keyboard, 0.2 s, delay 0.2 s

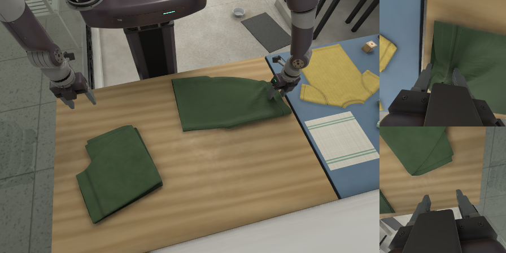R -385 656 427, -1 100 0, -97 -1 -24, 65. L 379 813 566, -4 100 -1, -97 -4 -24, 52. Base. Camera 841, -1 89 45, 100 1 0

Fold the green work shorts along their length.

L> d1 j1 z8
